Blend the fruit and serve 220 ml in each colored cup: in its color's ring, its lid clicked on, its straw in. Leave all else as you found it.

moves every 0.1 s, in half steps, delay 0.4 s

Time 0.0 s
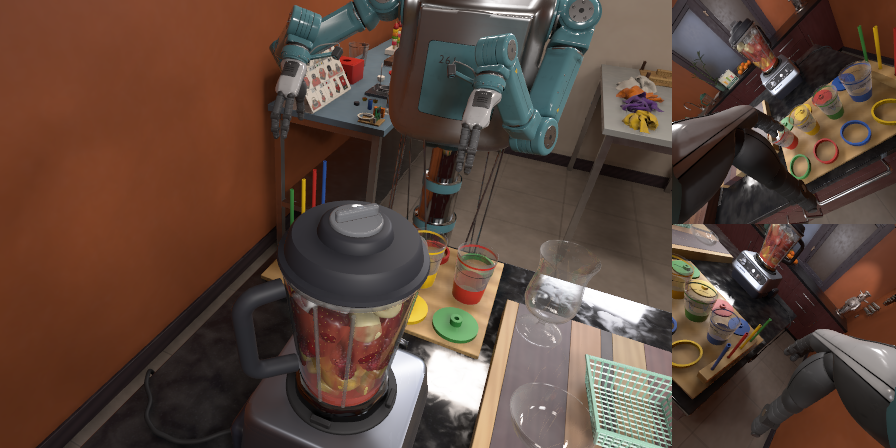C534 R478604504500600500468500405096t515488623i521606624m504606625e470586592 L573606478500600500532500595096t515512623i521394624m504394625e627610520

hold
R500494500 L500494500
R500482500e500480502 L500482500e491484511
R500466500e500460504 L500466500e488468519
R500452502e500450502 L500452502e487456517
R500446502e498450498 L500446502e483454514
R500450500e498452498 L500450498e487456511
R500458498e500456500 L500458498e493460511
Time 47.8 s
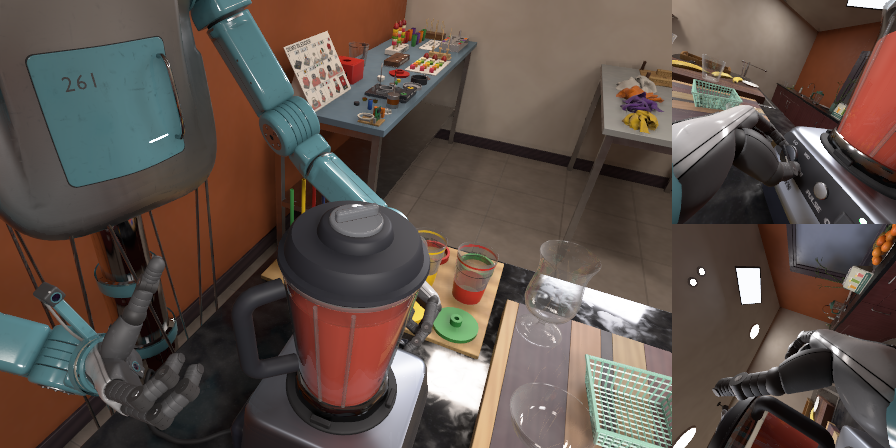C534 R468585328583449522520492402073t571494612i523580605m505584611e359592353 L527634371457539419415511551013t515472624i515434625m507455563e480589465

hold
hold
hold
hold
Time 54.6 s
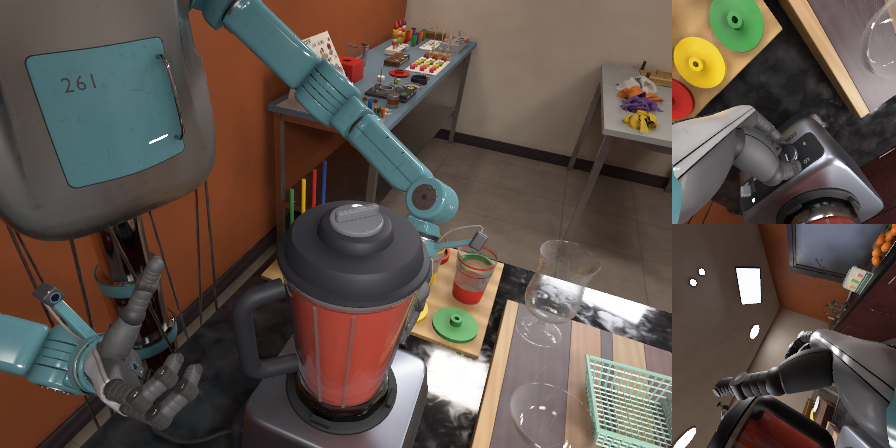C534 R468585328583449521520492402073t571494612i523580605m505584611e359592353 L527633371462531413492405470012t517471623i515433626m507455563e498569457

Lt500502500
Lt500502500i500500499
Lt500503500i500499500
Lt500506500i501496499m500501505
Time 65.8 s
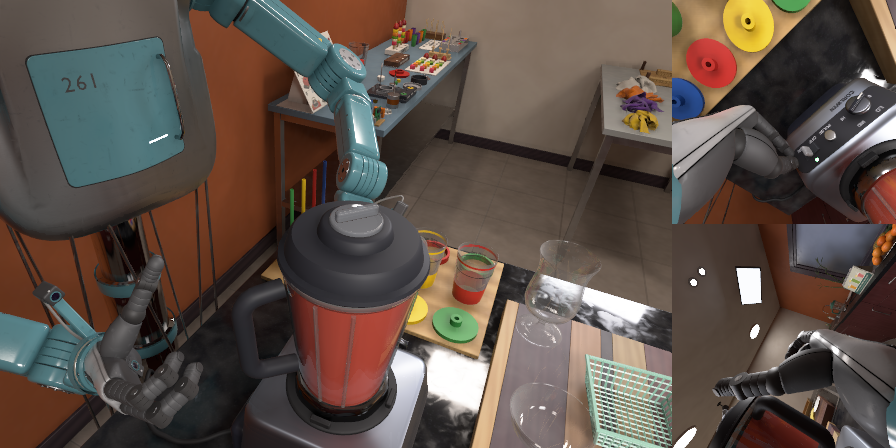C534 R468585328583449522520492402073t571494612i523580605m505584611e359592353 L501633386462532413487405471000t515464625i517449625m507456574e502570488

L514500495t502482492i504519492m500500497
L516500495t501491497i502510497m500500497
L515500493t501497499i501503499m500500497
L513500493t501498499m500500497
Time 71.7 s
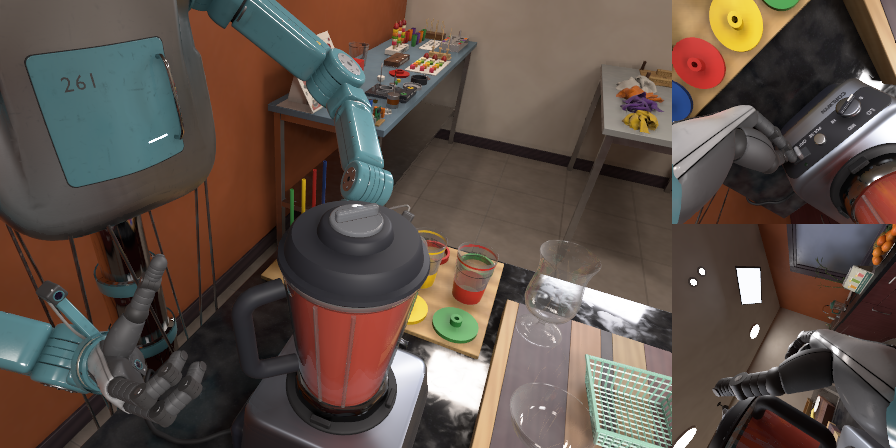C534 R470585329583449522520492402073t571494612i523580605m505584611e361593354 L503634383462531413487405471000t509449619i520460620m506456568e502571484

R530502523 L510490525i498497500
R524500522 L503496508t501501500
R513500513 Lt501500500i499500500
R505500506 Lt502499500i499501500
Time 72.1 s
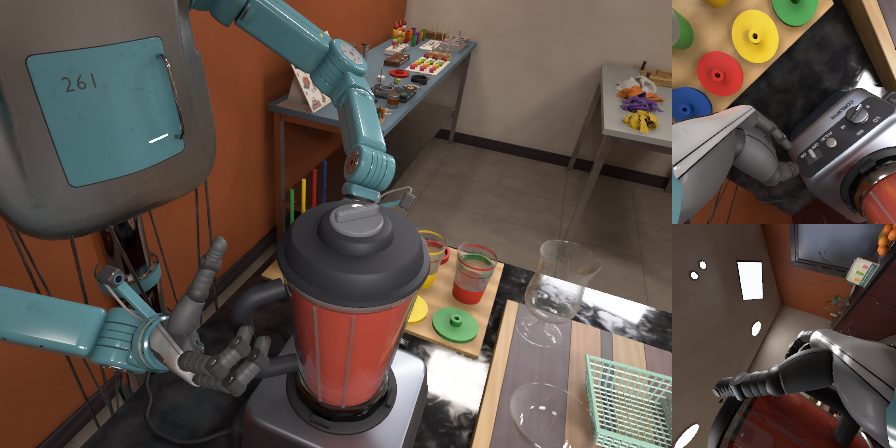C534 R485584337583449522521492403073t571494612i523580605m505584611e375594359 L506629393462532413487405471016t513475625i517432626m506456574e503567495

hold
R500500500500498500500
hold
hold
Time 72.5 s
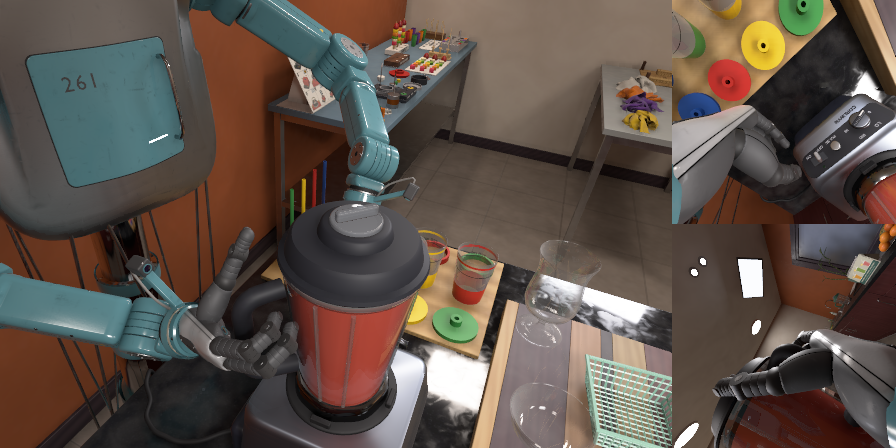C534 R489584341583449522521492403073t571494612i523580605m505584611e378595361 L507628395462531413487405471018t514476625i516430626m506456574e503566496

hold
hold
R502500500
hold
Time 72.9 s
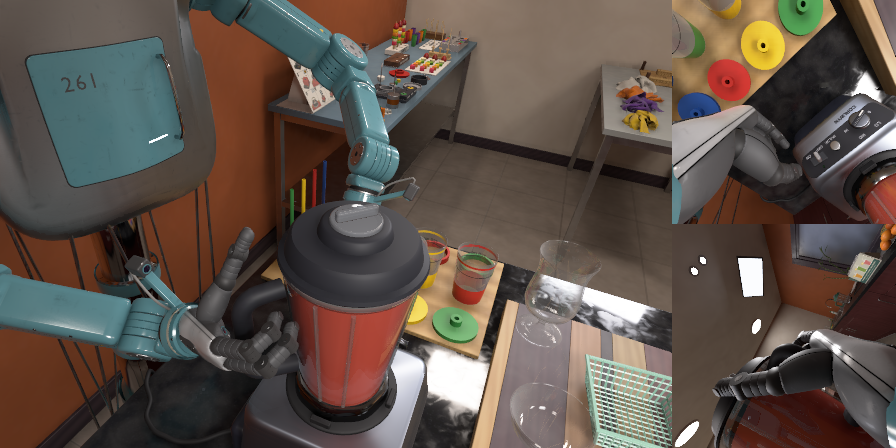C534 R489584341583449523522492403073t571494612i523580605m505584611e378594361 L507628395462531413487405471017t515475625i515431626m506456574e503566496

R502500500
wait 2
Ri500493504m499493504
Ri501493504
Ri501490499m499492503
Ri500488495m501486494
Ri499488494m501486494
Ri499489494m501487493
Ri499490493m500488492
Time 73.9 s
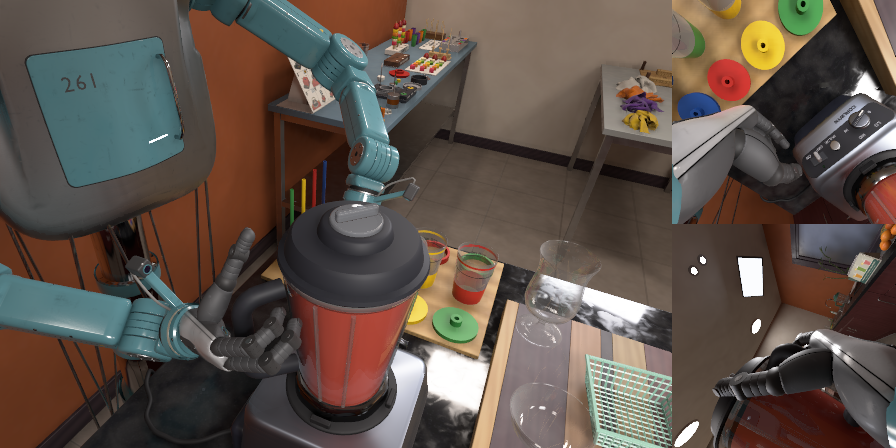C534 R489584341583449523522492403067t571494612i523574608m504578615e378594361 L507628395462531413487405471017t515475625i515431626m506456574e503566496

Ri499490492m500489492
Ri499491492m500490491
Ri499492491m500491491
Ri499493491m501492490
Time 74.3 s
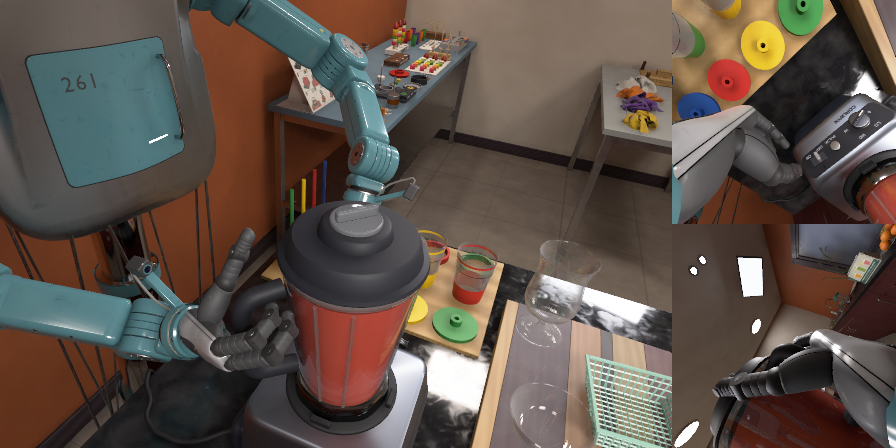C534 R489584341583449523522492403051t571494612i523559599m505560607e378594361 L507628395462531413487405471017t515475625i515431626m506456574e503566496

Ri499494491m500493490
Ri499495491m500494490
Ri499496491m500495489
Ri500496491m500495489
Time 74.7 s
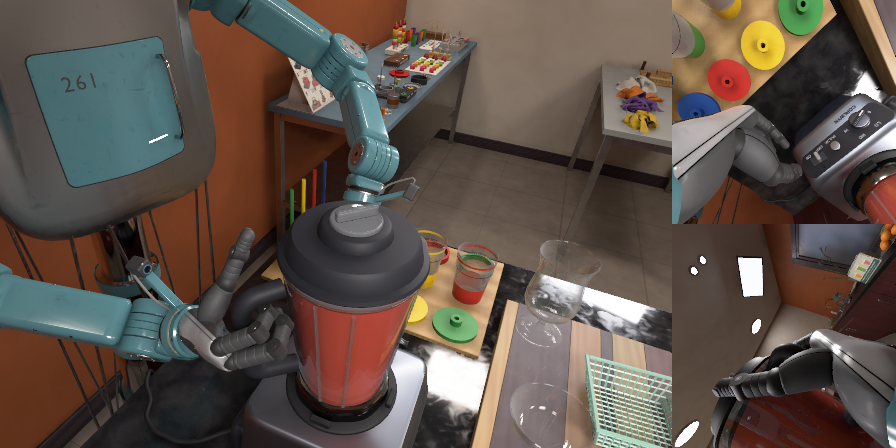C534 R489584341583449523522492403040t571494612i522549590m505549596e378594361 L507628395462531413487405471017t515475625i515431626m506456574e503566496

R504498498i500497491m500496489
R506498495i500498491m500497490
R508496495i500498491m500498490
R508496495i500499491m500500491
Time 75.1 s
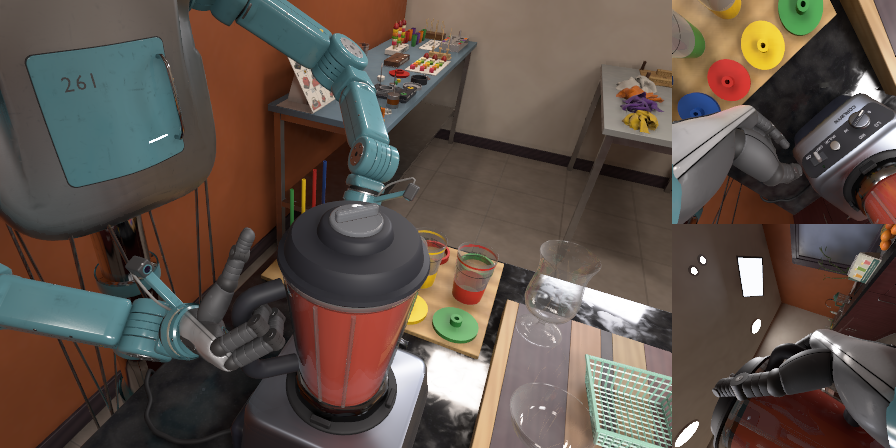C534 R489584341583449523522492403034t571494612i520543579m505542583e378594361 L507628395462531413487405471017t515475625i515431626m506456574e503566496

Ri500500491m500501493
Ri500500491m500502496
R502500498i500501493m500502497
Ri500503496m501503496
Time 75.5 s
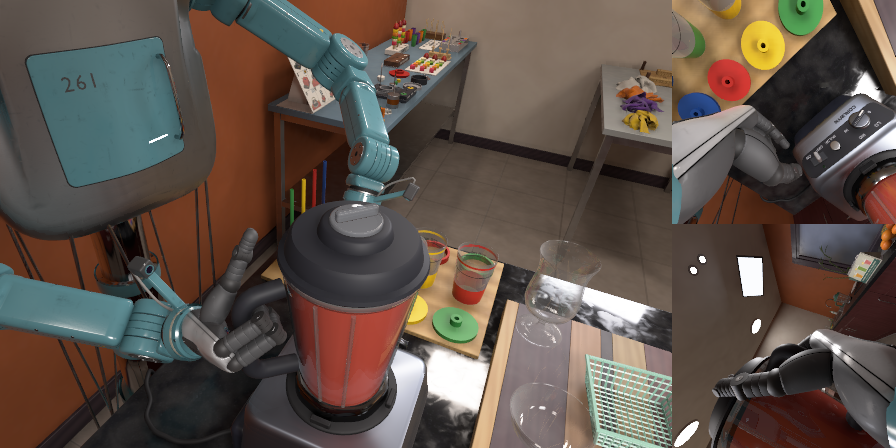C534 R490584340583449523522492403030t571494612i520539569m505538570e379594360 L507628395462531413487405471017t515475625i515431626m506456574e503566496

Rt499506500i500504499
Rt497514502i500506501m501504496
Rt495527505i500507502
Rt493528504i500507502m500504497
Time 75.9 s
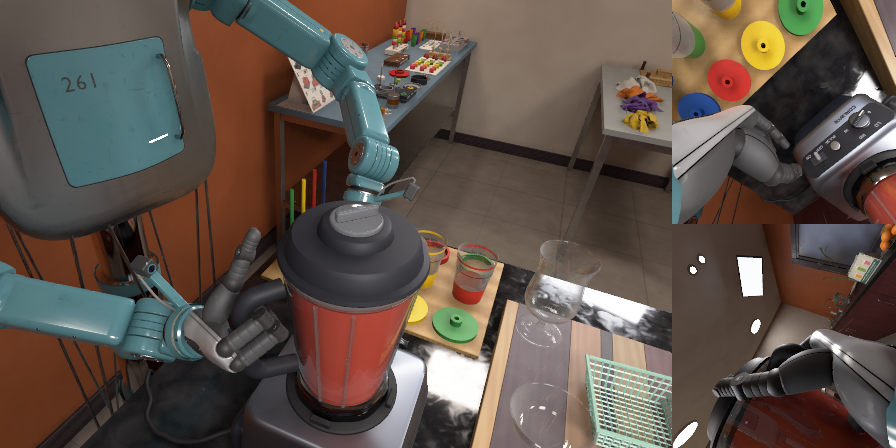C534 R490584340583450522521492403029t570495612i520538563m506540564e379594360 L507628395462531413487405471017t515475625i515431626m506456574e503566496

Rt492531500i501507502
Rt492531497i501506501m499503498
Rt493529494i501505499
Rt493527492i501503497m499502497
Ri501502496m500501497
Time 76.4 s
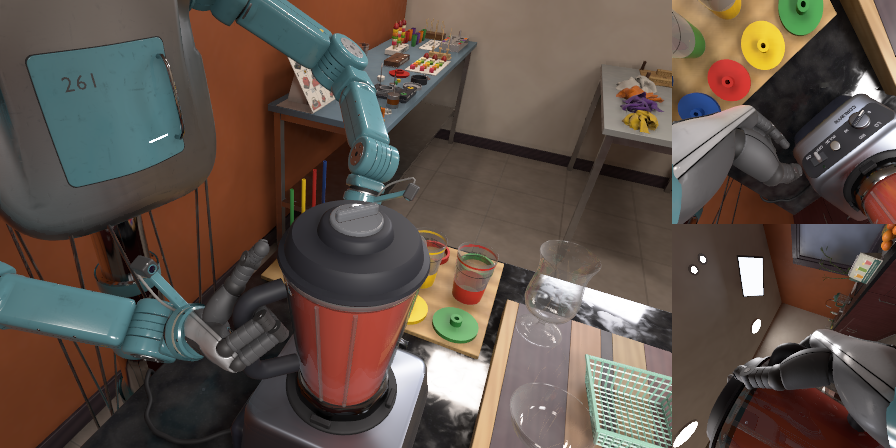C534 R490584340583449523522491403004t565522617i520541566m506541564e380594360 L507628395462531413487405471017t515475625i515431626m506456574e503566496

Rt496511495i501502495m500500496
Rt496510496i501502495m501500497
hold
Rt497508496i500503499m500500501
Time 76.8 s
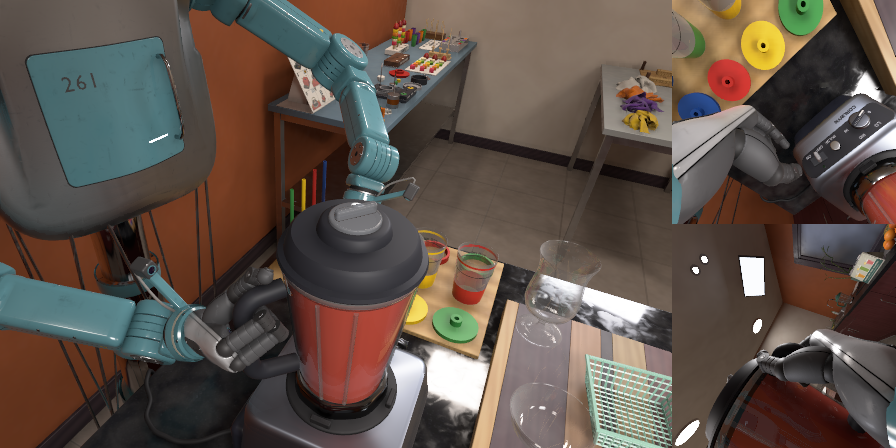C534 R490584340583449524522490403000t556555611i521540566m505541564e380594360 L507628395462531413487405471017t515475625i515431626m506456574e503566496

Rt493508498i499505499m500501501
Rt495510496i499505500m500502502
Rt495511495i499505500m500503500
Rt494513494
Rt494513494m500502497
Rt493514494i501504498m500501496
Rt493515493i501503497m501500495
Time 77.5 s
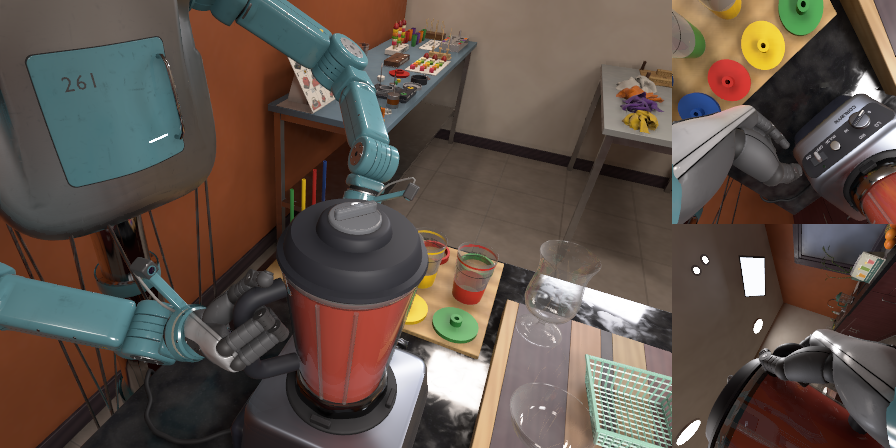C534 R490584340583449524522490403000t556557610i520540565m505540565e380594360 L507628395462531413487405471017t515475625i515431626m506456574e503566496

hold
hold
hold
Rt480506502i501503497m499500502
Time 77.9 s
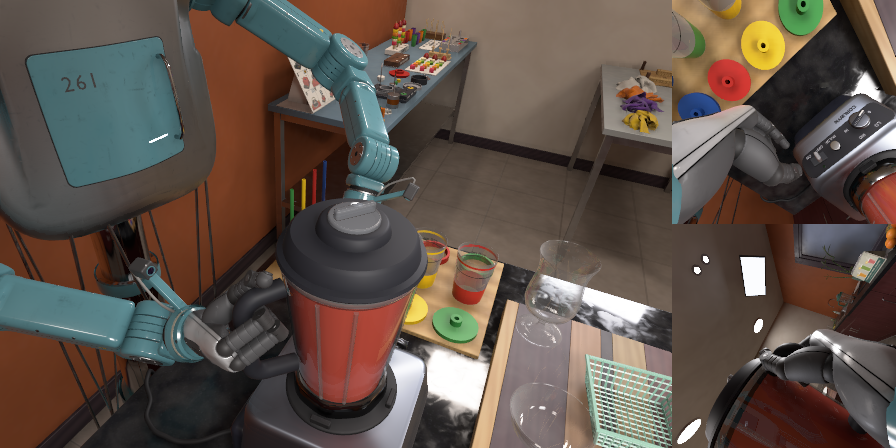C534 R490584340582449524522490403000t556558610i520541565m505541564e380593360 L507628395462531413487405471017t515475625i515431626m506456574e503566496

Rt480507502m499501503
Ri501503496
Rt482510499m499502501
Rt483512498m500502499
Rt483514497m501501497
Rt483515496i500503497m502501495
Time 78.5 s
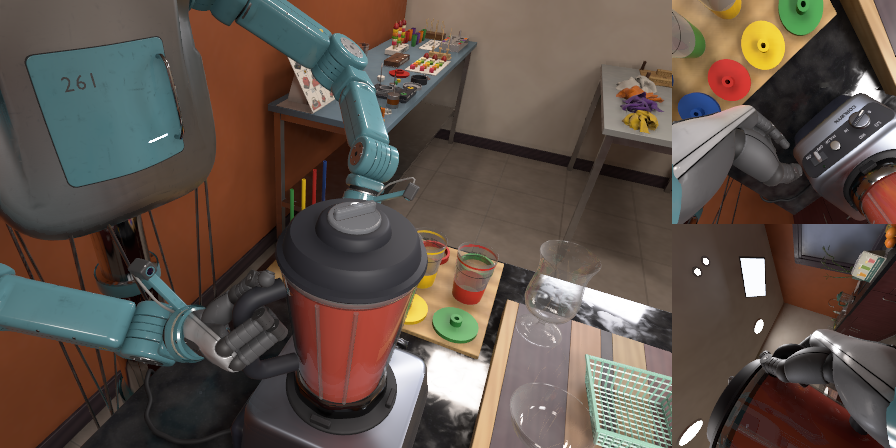C534 R490583340582447524523490403000t553555613i521540565m505540566e380593360 L506628395462531413487405471017t515475625i515431626m506456574e503566496

hold
Rt480510498i500503498m500500499
Rt479510499i500504498
hold
Rt479513498
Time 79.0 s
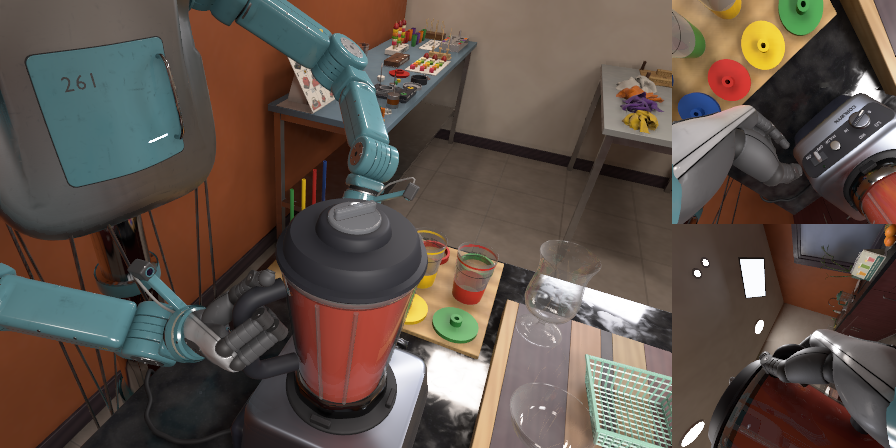C534 R490583340581447524523490403000t552555613i521540565m505540565e380593360 L506628395462531413487405471017t515475625i515431626m506456574e503566496

Rt480515496i501503497m500501498
Rt480516495m500501497 Lt500504500i500495501m500500504
Lt500515502i500483502m499499520
Lt500527501i500472500m497478542
Lt500530498i503471497m496445545
Lt500523497i503480497m497446530
Li505490498m501463510
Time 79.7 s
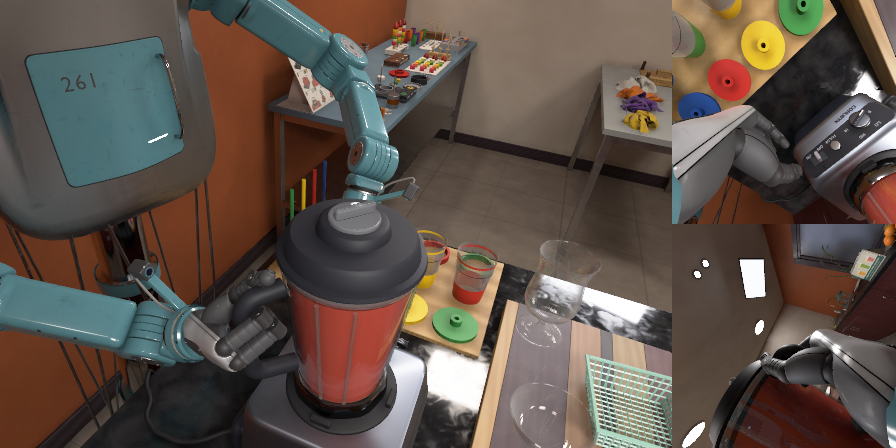C534 R490583340581446524523491403000t551555614i520540565m505540564e380593360 L506628395462531413487405471024t515480625i515424627m506457580e503566496

Lm502481500
hold
hold
L507484507499510494500t500494501i501503501m500503500
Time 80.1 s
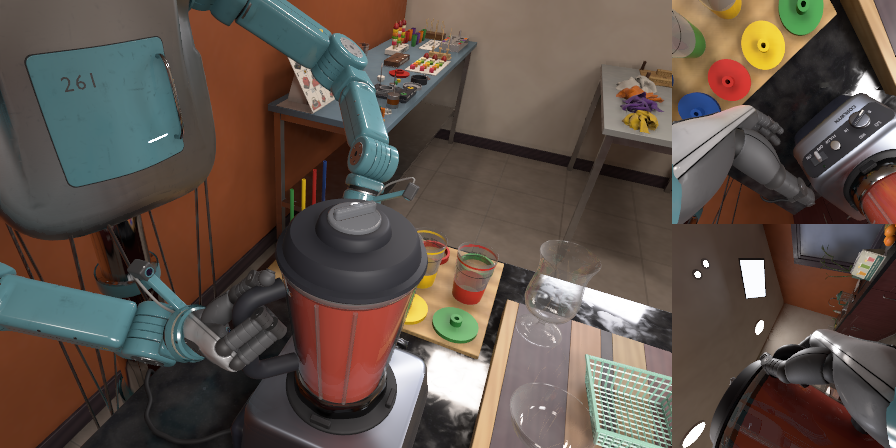C534 R490583340581446524523491403000t551555614i520540565m505540564e380593360 L506628395462531413487405471094t515509624i518396624m502407626e503566496

L509466513499518486500t500489501i500508501m500510500
L509458509500524480500t500484501i500512501m500512500
L506458501500528478500t500486500i500512500m500512500
L504458496500530476500t500487500i500511500m500512500
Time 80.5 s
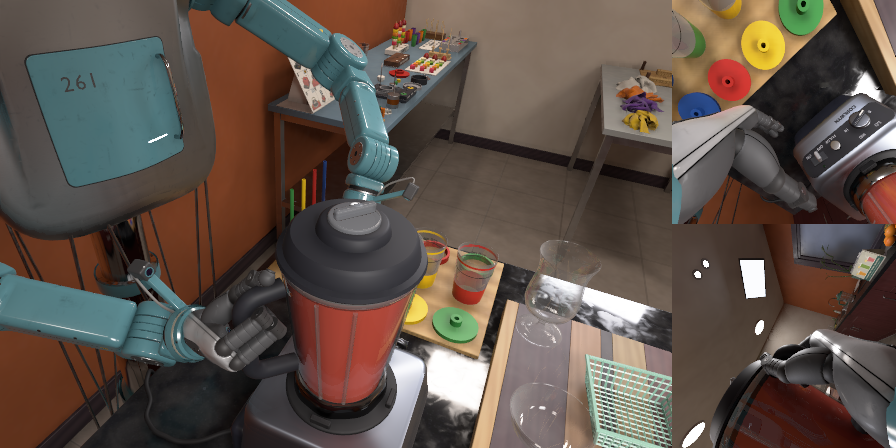C534 R490583340581446524523491403000t551555614i520540565m505540564e380593360 L507627395460532414485405472096t515510623i521395624m504395625e504566496

L502458496500530478500t500486500i500511500m500512500e515472493
L504458496502530478500t500484500i500511500m500512500
L504456496500530478500t500487500i500511500m500512500
L504456496500530478500t500490500i500512500m500512500
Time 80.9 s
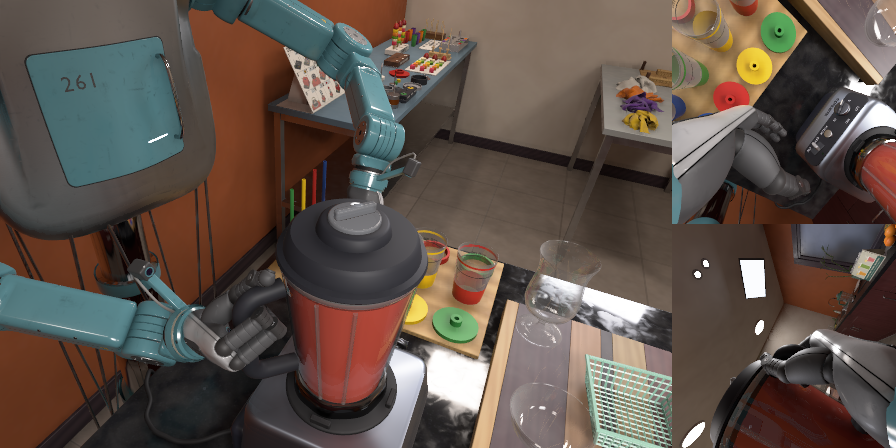C534 R490583340581446524523491403000t551555614i520540565m505540564e380593360 L508619397451538421467409476071t515494624i521409626m504408625e506562498

L504456496500530476500t500499500i500512500m500511500
L502458496500528476500t500499500i500506500m500505500
L502458496500528478500t500501500
L502456496500530478500t500493499i500505499m500502500
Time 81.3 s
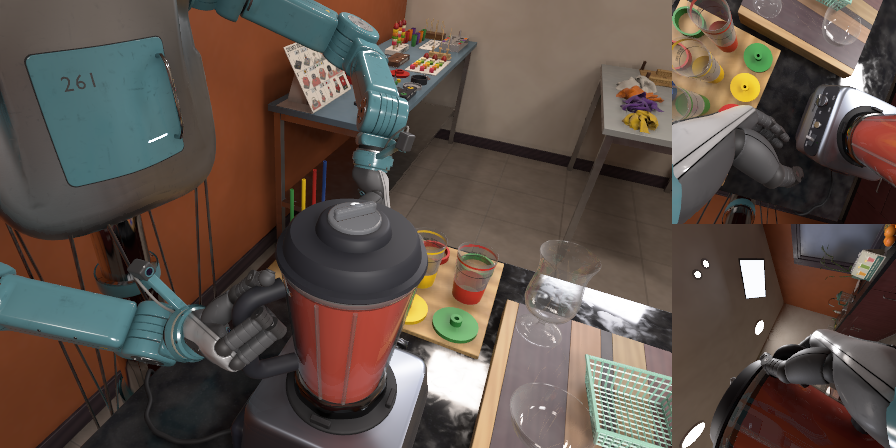C534 R490583340581446524523491403000t551555614i520540565m505540564e380593360 L507609397441549435445417487038t515477624i521424626m505425625e509555496

L501456494500530478500t500499500i500502500
L501458494500528478500t500497499i500504499
L502458496502528478500t501489497i500508498m500505498
L502456496502530476500t500500501i500499500m499500500
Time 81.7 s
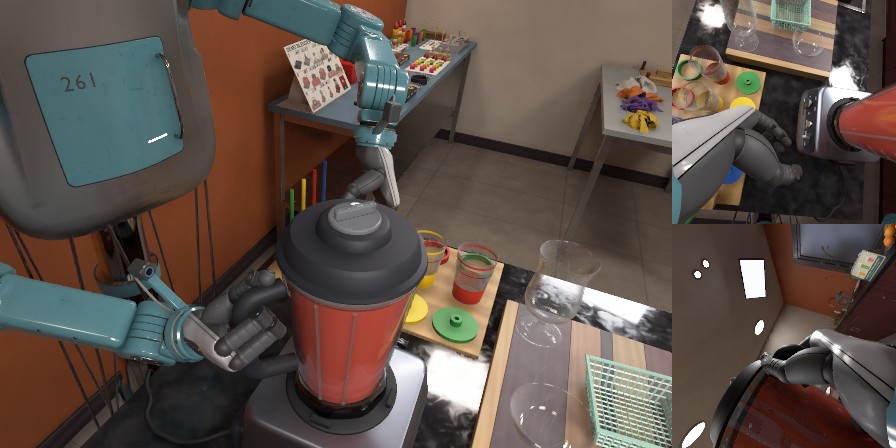C534 R490583340581446524523491403000t551555614i520540565m505540564e380593360 L508601397439558447432427498031t515476624i521430626m505430625e510552495

L500456496500530476500t500502501i500497501
L500458496500530478500m500498501
L500458496500530478500
L500458496500528478500t500501500
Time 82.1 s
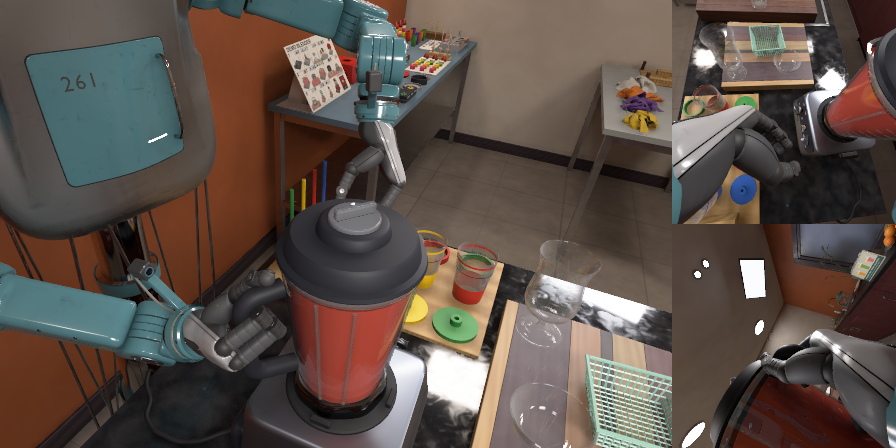C534 R490583340581446524523491403000t551555614i520540565m505540564e380593360 L508592397440570461421440514018t516469623i521437624m505434624e512547493

L502456496500528478500
L500456496500530478500e505472491
L500458496500530478500e505470491
L500458496500528478500
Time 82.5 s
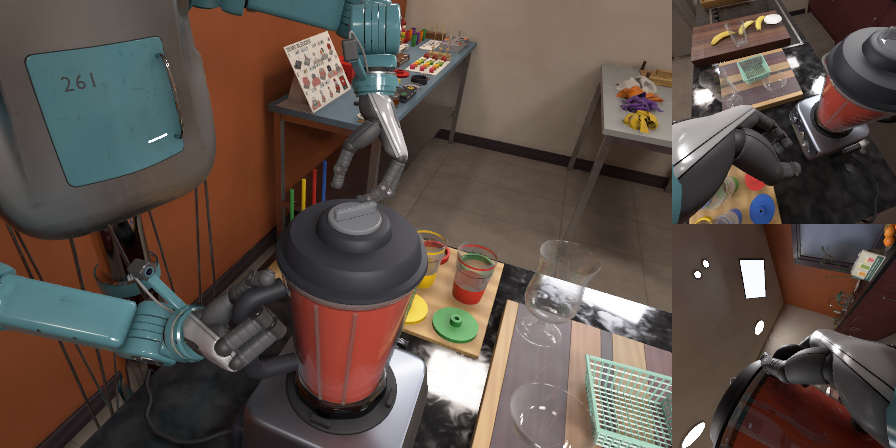C534 R490583340581446524523491403000t551555614i520540565m505540564e380593360 L507581397447581475417456534026t515473624i521433625m504433625e514542490

L500458496502528478500
L500458496500530476500
L498458496500530476500
L498458496500528478500
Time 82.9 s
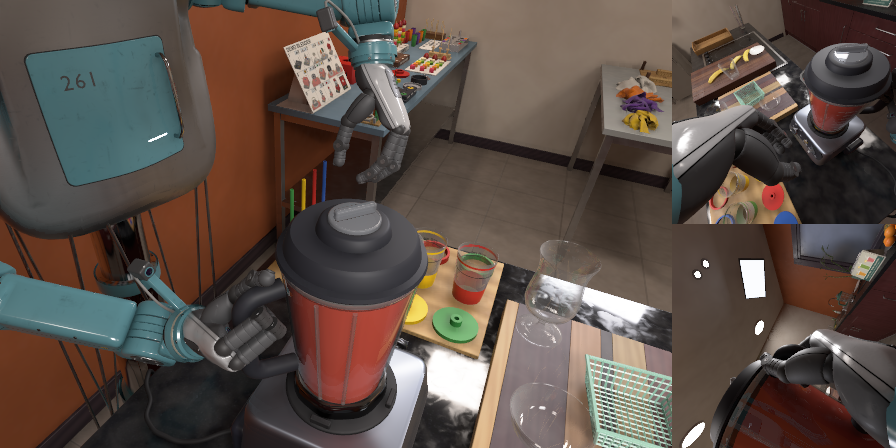C534 R490583340581446524523491403000t551555614i520540565m505540564e380593360 L507572396457589486420470552026t515473624i521433625m504433625e515536488

L499458494502528478500
L499458488500530478500
L498458480500530478500
L497460468500528478500
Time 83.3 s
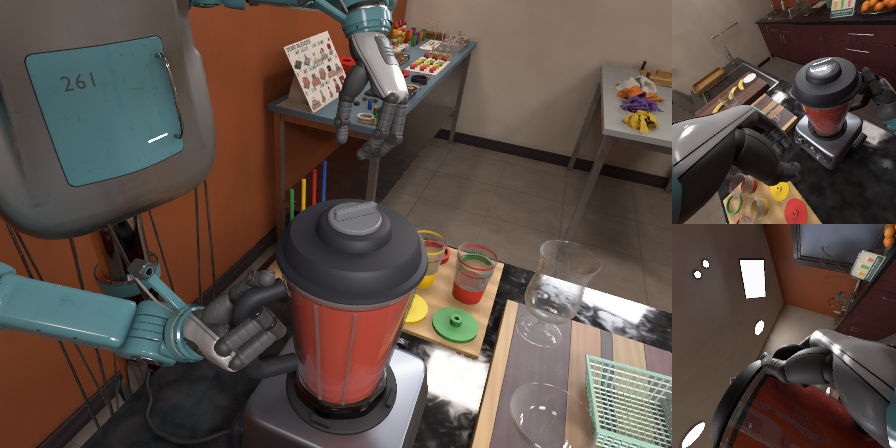C534 R490583340581446524523491403000t551555614i520540565m505540564e380593360 L507563396472596494429483569026t515473624i521433625m504433625e516531486

L498460452500528478500
L498464428500526480500
L496472408501520484500
L497484394499512490500e482480407
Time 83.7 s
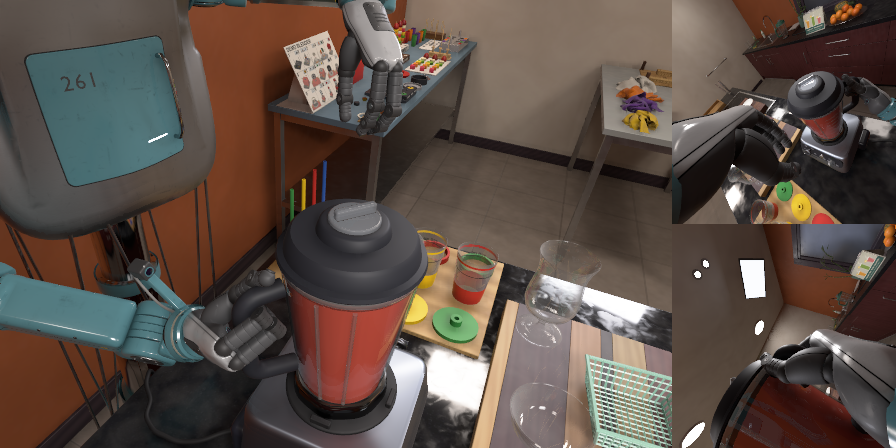C534 R490583340581446524522491403000t551555614i520540565m505540564e380593360 L507555394486599499442493581026t515473624i521433625m504433625e516528483

Re494502499 L498496390e473482404
L498500390
L499502394
L500500408
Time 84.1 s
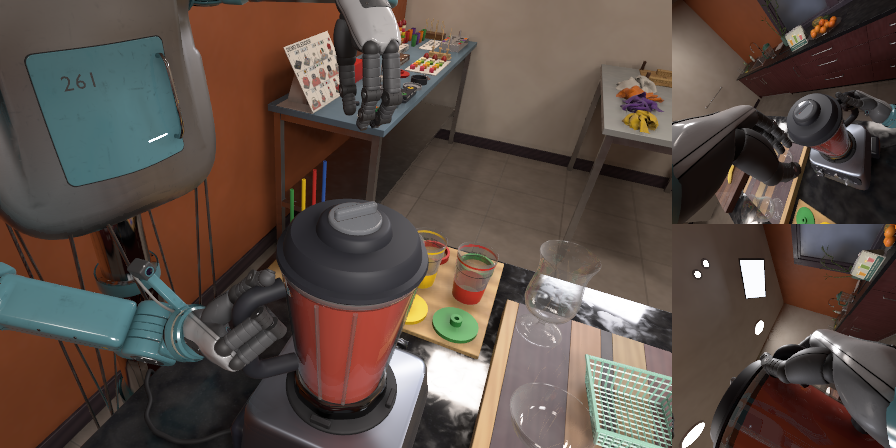C534 R490583340581447524522491403000t551555614i520540565m505540564e380593360 L506548374499600500457499590026t515473624i521433625m504433625e513522464

L500504428
L502504460
L503502486500500498500
hold
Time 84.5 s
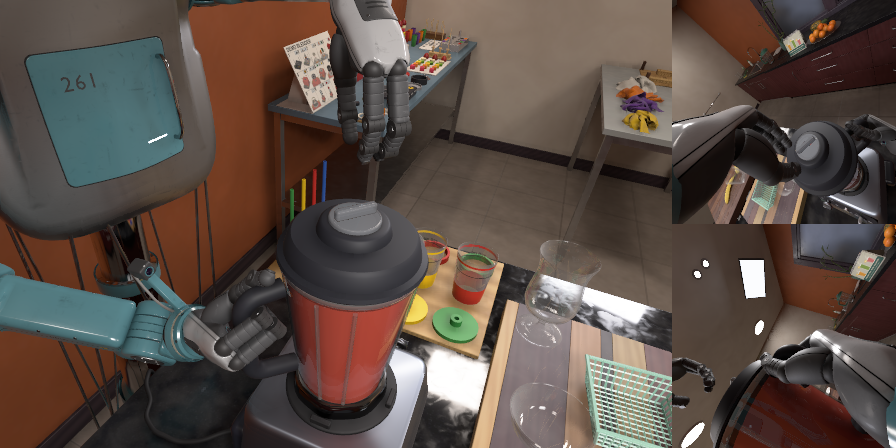C534 R490583340581447524522491403000t551555614i520540565m505540564e380593359 L505547354500600501458499591026t515473624i521433625m504433625e507520448

hold
hold
hold
hold
